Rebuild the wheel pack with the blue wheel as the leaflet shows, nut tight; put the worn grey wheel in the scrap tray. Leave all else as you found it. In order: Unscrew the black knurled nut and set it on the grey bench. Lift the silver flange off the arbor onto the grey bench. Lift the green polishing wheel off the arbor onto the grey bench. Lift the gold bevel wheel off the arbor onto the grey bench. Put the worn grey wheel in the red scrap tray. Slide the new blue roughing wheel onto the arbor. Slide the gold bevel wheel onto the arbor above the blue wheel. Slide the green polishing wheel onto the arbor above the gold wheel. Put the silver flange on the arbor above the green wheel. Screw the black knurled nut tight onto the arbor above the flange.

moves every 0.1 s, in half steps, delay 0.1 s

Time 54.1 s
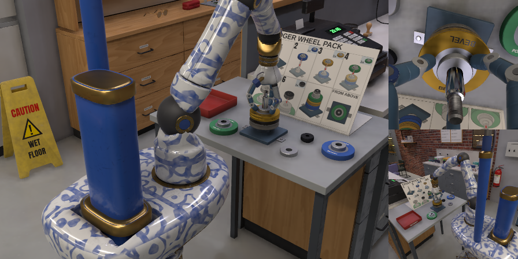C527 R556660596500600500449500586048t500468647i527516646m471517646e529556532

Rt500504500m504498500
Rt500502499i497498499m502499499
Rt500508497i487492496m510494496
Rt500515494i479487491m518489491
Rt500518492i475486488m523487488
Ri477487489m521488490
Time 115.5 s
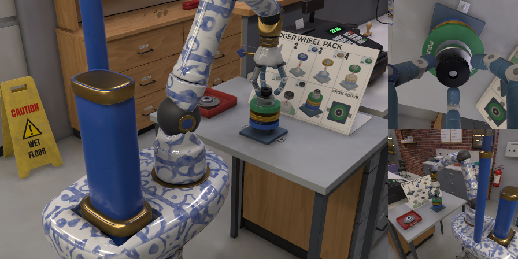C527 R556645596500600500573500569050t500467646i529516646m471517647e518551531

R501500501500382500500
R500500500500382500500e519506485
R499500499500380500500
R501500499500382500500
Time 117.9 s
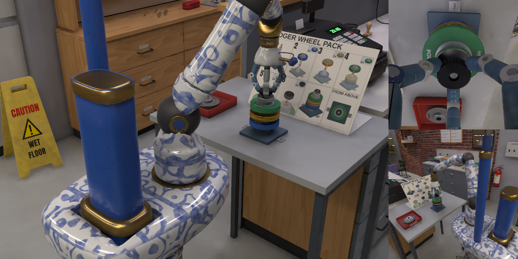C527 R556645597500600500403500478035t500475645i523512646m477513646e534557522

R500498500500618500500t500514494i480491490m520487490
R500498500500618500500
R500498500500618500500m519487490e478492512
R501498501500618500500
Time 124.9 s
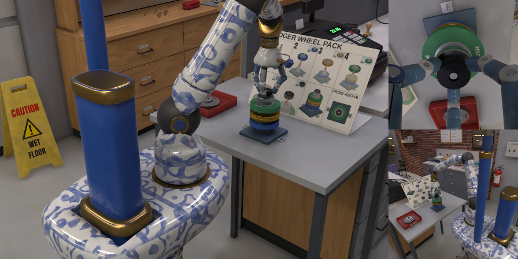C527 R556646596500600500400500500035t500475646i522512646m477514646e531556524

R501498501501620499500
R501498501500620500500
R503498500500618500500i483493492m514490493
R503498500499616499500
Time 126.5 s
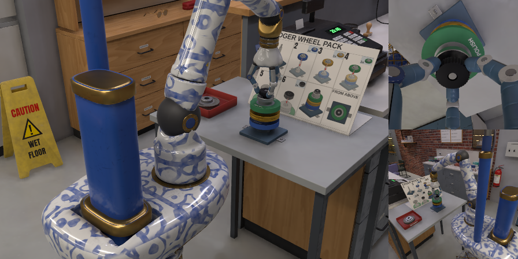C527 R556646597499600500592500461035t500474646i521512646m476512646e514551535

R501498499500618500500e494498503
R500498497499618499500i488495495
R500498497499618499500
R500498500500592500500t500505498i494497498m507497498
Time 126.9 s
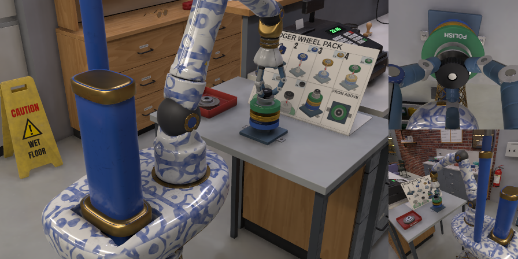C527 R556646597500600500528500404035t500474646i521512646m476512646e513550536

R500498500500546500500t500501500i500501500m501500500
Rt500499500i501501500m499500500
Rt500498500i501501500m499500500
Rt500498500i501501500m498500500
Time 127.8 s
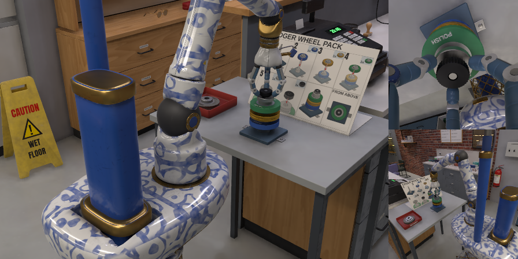C527 R556646597500600500486500401048t500468647i527516647m471516647e511550537

R500500500500474500500
R500500500500430500500
R500500500500398500500
R500500500500388500500
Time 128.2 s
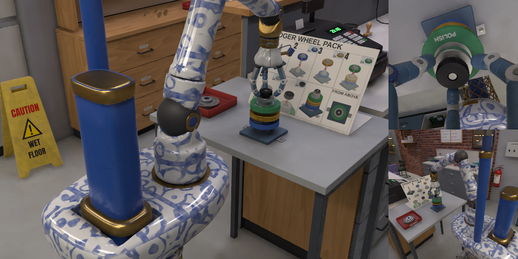C527 R556646597500600500510500400051t500467647i529517647m471517647e512550536

R500500500500386500500
R500498500500386500500
R500498500500388500500e515502487
R500500500501388501500
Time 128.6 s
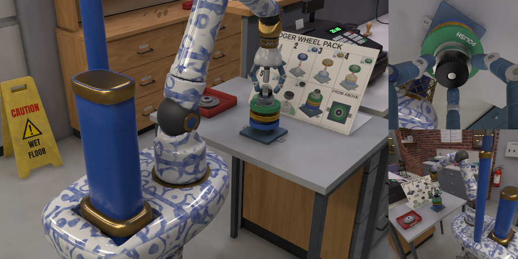C527 R556646597500600500575500433051t500467647i529517647m471517647e514550535

R501500499500388503500
R500500500500386500500
R500500500500386500500
R499500499500386500500
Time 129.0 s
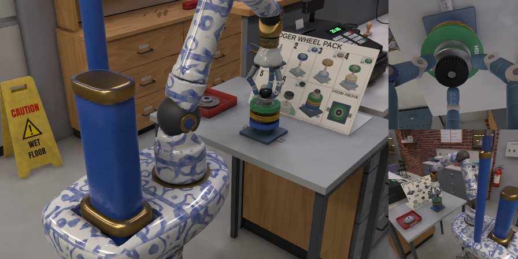C527 R556646597500600500598500522051t500467647i529517647m471517647e517551533

R500500500500388500500
R500500500500388500500
R500500500499386501500
R500500500499386501500e521506487
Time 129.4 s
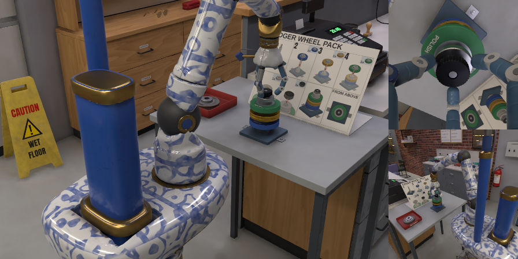C527 R556646597500600500548500588051t500467647i529517647m471517647e519551531

R500498500500412500500t500506500i495497500m506497500
R501498499500458500500t500508500i494496500m507496500
R500500500t500507498i492495497m509495497
R500500500500500500500t500514494i481489491m519489491
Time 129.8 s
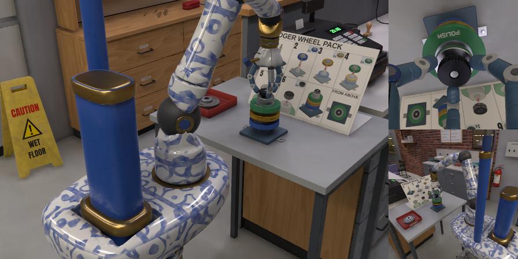C527 R556646596500600500489500599042t500471647i526515647m474515647e522552529

R500500500t500520491i474485486m525486486
Rt500516493i478487489m520489490
Rt500518492i476485487m522488488
Rt500520491i473483485m524487486
Rt500521490i472482483m526486485
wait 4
R499498499
hold
hold
R499498499500540500500
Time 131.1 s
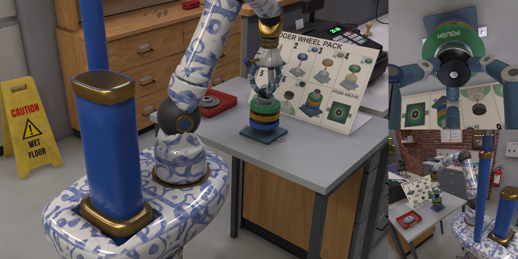C527 R556646597500600500489500599035t500475645i523514646m479512645e522552529

R499498499500580500500
R497498500500594500500
R497498500500596500500
R497498500500596500500
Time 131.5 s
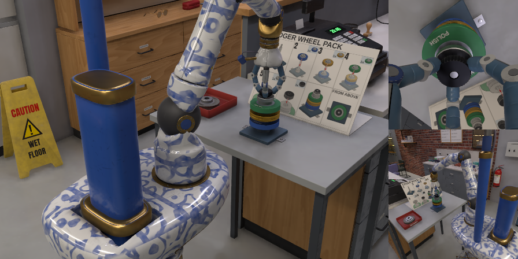C527 R556646596500600500535500594035t500475645i523514646m479512645e520552531

R499498501500596500500
R499498501500596500500
R499498501500594500500i473481483m525487485
R499498501499594499500
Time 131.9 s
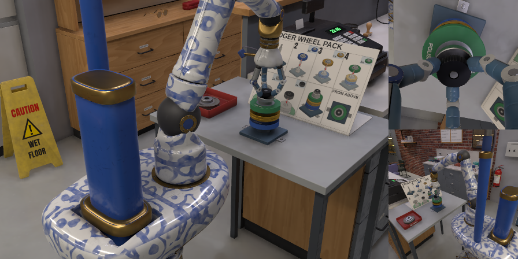C527 R556646596499600500588501548035t500474645i523514646m479511645e517551532

R500498503499594499500
R500496503501578499500
R500496503501560499500e499498499
R501498501500552500500
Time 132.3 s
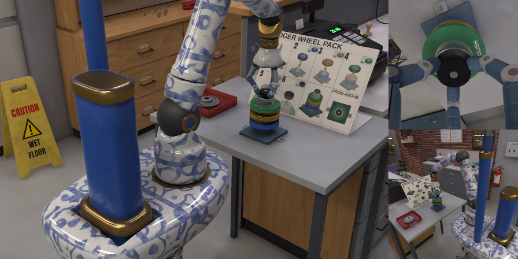C527 R556646596499600500599500490035t500474645i524513646m479512645e515551534

R503496503500550500500i471485483m523484485
R501496504501550499500i469487483m521482486
R503496503500550497500
R503496503499550499500i469490484m520480486
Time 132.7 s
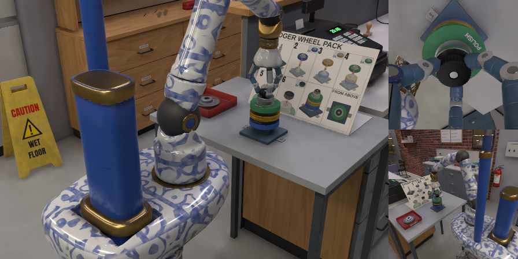C527 R555646596499600500588501453035t500475645i526509645m482516645e514550534

R503496503500548500500
R503496503501538499500i468492484m519477486
R501496501501526499500
R503496500500520500500i467495484m518475485
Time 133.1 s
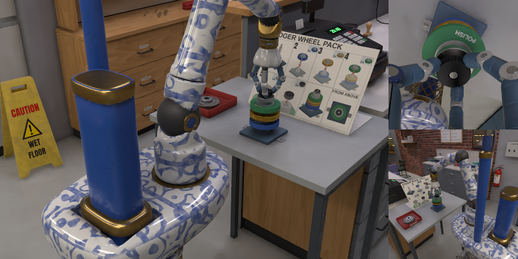C527 R555646596499600500567500426034t500475645i525507645m482517645e513550535

R500500500500498500500t501521490i466496484m516473485
Rt501521490i466498484m515472485
hold
Rt501521490i466498484m516471485
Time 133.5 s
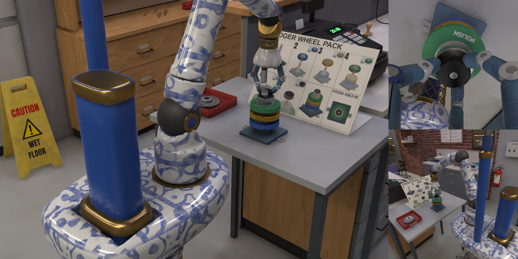C527 R555646596500600500563501423034t500475645i525507645m482517645e513550535

hold
Rt501516493i473496487m515478488
R501498499t500506498i491499497m505493497
R503496500499502499500t500499500i501500500m500501500
R503494500t500499500i501501500m499500500
R503492500t500501500i499501500m500499500
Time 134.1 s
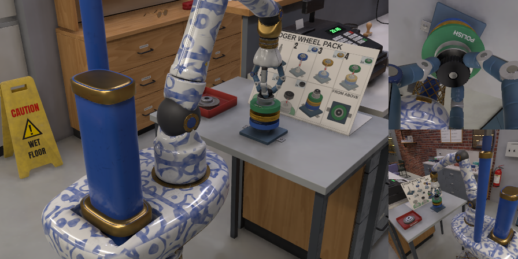C527 R556646596500600500564500423038t500473646i526507645m481518645e513550535

R501482499t500501500i500501500m500499500
R500468500t500498499i503502500m497501499
R500448500t500489500i508508501m488504500
R500432500t500483501i512512501m483506501
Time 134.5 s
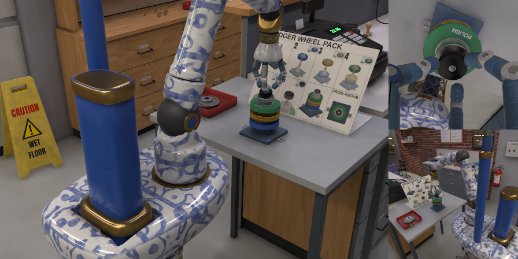C527 R556641596500600500563500422041t500471645i528509645m479518645e512550534

R499418499t500483501i513513501m482506501
R499410499m488503501
R497418497i505505500
R496432496
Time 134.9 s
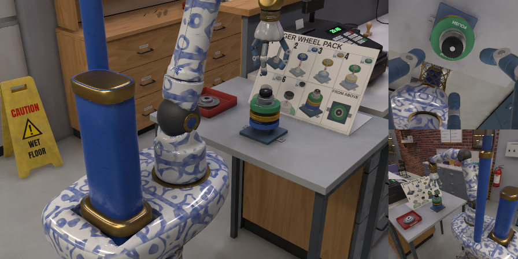C527 R556623596501600500563500422077t500453646i540522647m461524647e508548531

R495456494
R495474494m499500500
R497488497
hold
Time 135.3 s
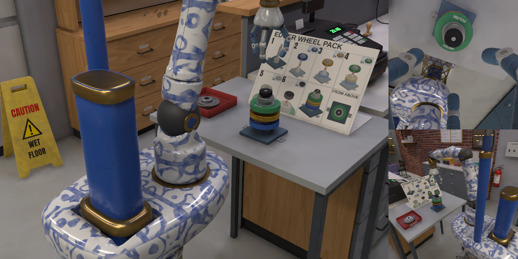C527 R555614595500600500563500422079t500452646i541524647m459524647e506547530

hold
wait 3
R500502500
hold
hold
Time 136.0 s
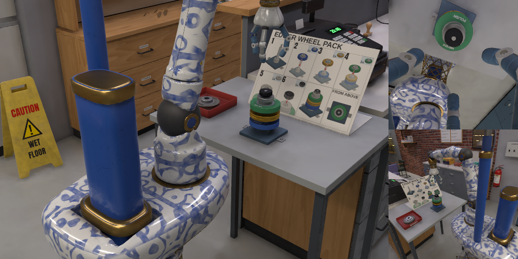C527 R555614595500600500563500422079t500452646i541524647m459524647e506547530

hold
hold
hold
hold
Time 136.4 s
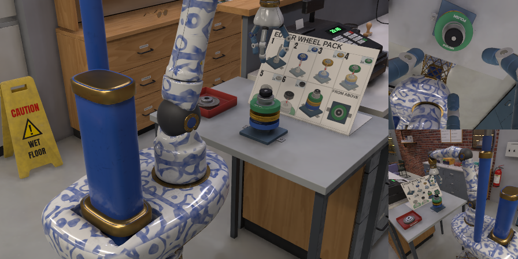C527 R555614595500600500563500422079t500452646i541524647m459524647e506547530

hold
hold
hold
hold
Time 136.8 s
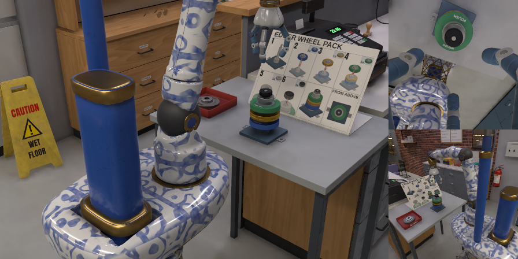C527 R555614595500600500563500422079t500452646i541524647m459524647e506547530

done
